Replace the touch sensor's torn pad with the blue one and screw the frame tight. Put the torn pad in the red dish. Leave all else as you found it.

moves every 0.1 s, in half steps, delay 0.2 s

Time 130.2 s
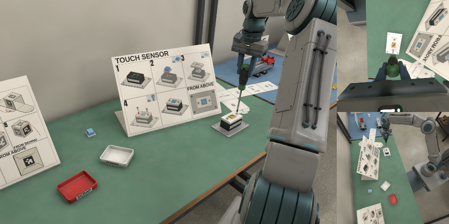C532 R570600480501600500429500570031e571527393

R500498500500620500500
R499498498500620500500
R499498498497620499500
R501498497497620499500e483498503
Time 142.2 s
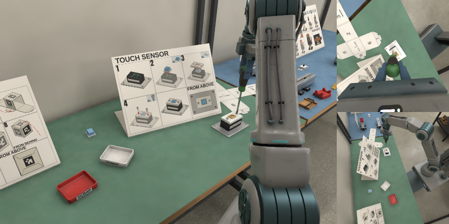C532 R569601480499600501524501403031e550525396

R502506499498386501500
R502506499498386501500
R500506500498386501500
R499506498500386500500
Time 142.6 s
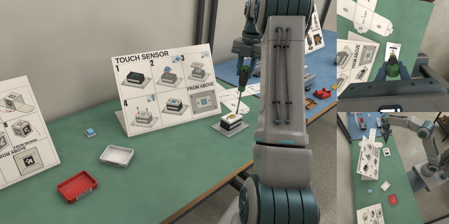C532 R569601480499600500586501448031e554525395

R501506497500386500500
R502506499500384500500e529504498
R502506499498384501500
R502506499498386501500
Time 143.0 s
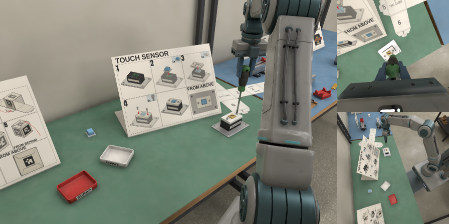C532 R569601480500600499597500525031e558525395

R500506500500386500500
R500506500500386500500
R502506499498386501500
R502506499498386501500
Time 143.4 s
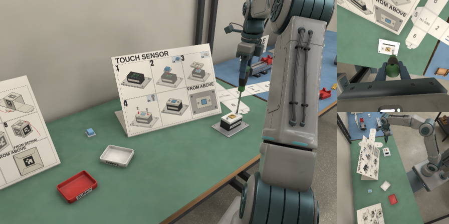C532 R569601480501600499549500587031e564526394

R501506497500386500500
R501506497500384500500
R502506499500384500500
R503506501498386501500e535510499
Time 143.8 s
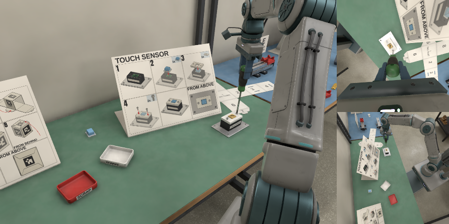C532 R569601480502600500472500596031e568526394

R502506499498390501500
R502506499500396500500
R502506499500420500500
R500506500498446501500
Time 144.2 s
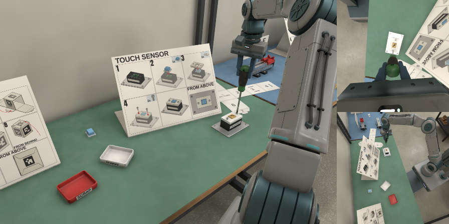C532 R569601480501600501412501547031e574528393

R502506499498472501500
hold
hold
R500506500
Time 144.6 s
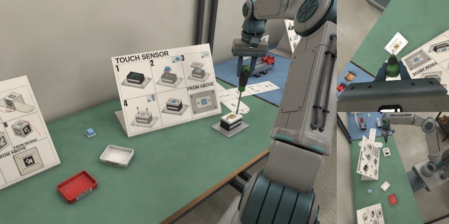C532 R569601480501600501400501507031e576529393

R500504500
R500496500500506500500
R502488499500516500500
R502486499500536500500
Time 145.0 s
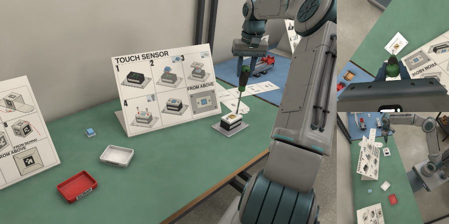C532 R569601480501600501400501506031e577529393

R500492500499554498500
R500498500497580499500
R500498500500600500500
R502496499500610500500
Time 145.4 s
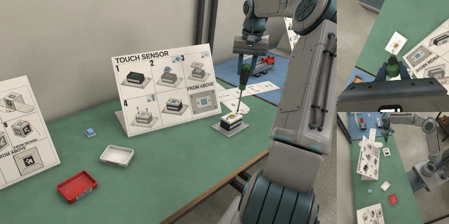C532 R570600480501600501404501529031e575528393

R501496497499612498500
R502498499499614498500
R502498499499614498500
R502496499500614500500e485500502
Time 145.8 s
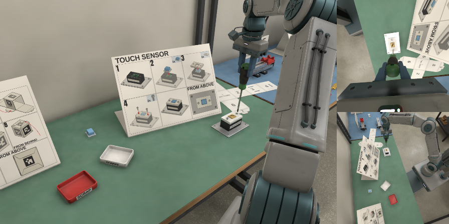C532 R570599480501600500449501586031e569526393

R500498500500614500500
R500498500500614500500
R500496500500612500500
R500496500500612500500
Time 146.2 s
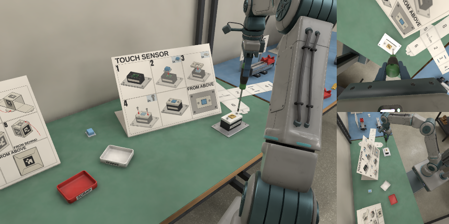C532 R570599480501600499527501596031e565526394

R502498499497614499500
R502498499497614499500
R500500500500614500500
R502498499500614500500
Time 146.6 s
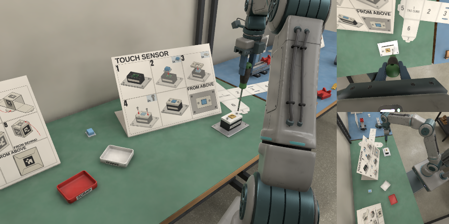C532 R570598480500600499588501548031e561525394

R502498499500614500500
R500498500500612500500
R500498500500612500500
R500496500500614500500e485498502
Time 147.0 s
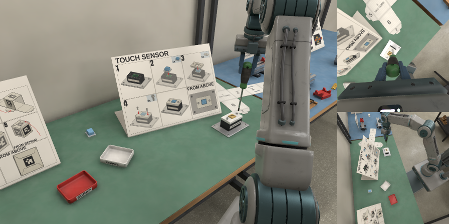C532 R570598480499600499595501470031e556525395

R503496501497614499500
R502498499498610501500
R500498500500602500500
R502498499499580498500
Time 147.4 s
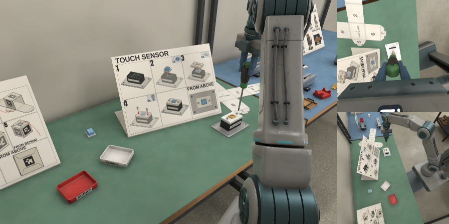C532 R571598480499600500545501411031e553525395

R502498499499554498500
R500500500500526500500
hold
hold
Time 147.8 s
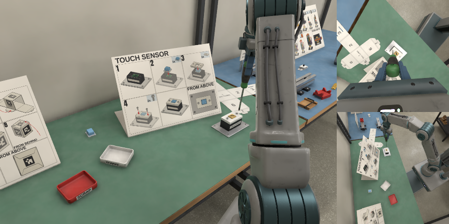C532 R571597480499600501486501401031e549525395

R500500500500500500500
hold
hold
R494508501500492500500
R489514505500484500500
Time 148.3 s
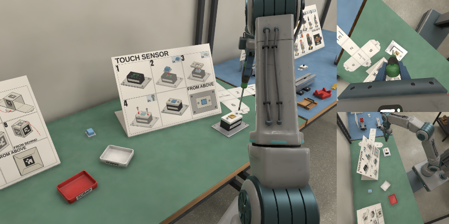C532 R571597480499600501485501401031e549525395

R490518504500486500500
R496514500
R499512498
R500510500500496500500
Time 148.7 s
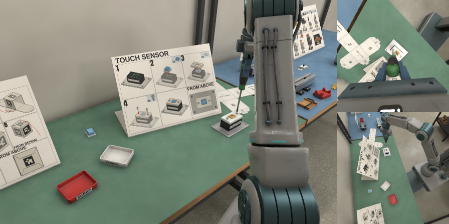C532 R569600480499600501492501400031e549525396

R500510500500476500500
R500508500500450500500
R500508500501420502500
R501508502501400502500
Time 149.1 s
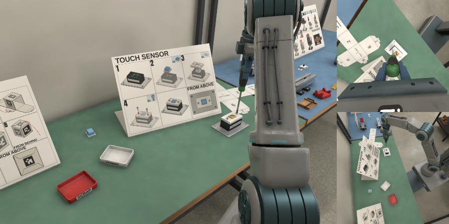C532 R569601480499600501503501400031e549526396

R501508502501388502500
R498508501500386500500
R498508501500386500500
R500508500501386502500
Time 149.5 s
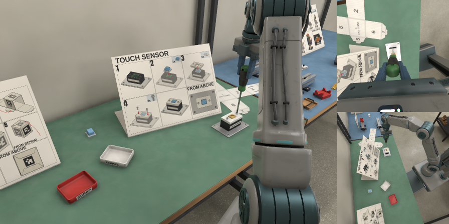C532 R569601480499600500567501426031e553526396

R501508502501386502500e531502497
R500508500501386502500
R500508500501384502500
R500508500501384502500
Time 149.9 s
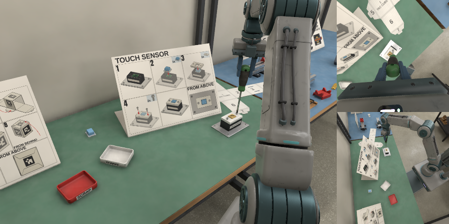C532 R569601480500600499600500496031e557526395

R501508502501386502500
R499508503500386500500
R500508500501386502500
R500508500501386502500
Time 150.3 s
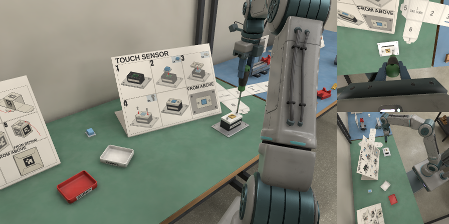C532 R569601480501600499573501569031e562526395

R500508500501386502500
R499508503500384500500
R501508502500384500500e531506497
R501508502501386502500
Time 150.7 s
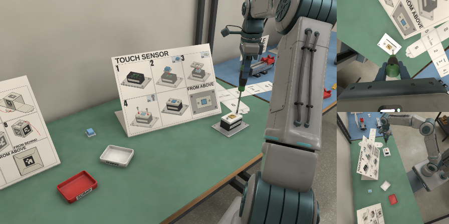C532 R569601480502600499501501600031e566526394

R502508499501386502500
R500508500501386502500
R500508500500388500500
R501508502500396500500
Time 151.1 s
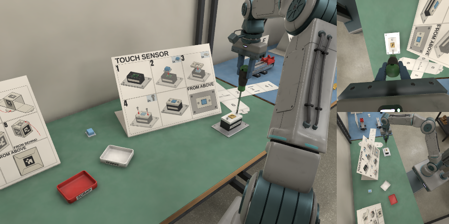C532 R569601480502600501429501570031e571527394

R501508502501420502500
R501508502501446502500
R501508502500472500500
hold
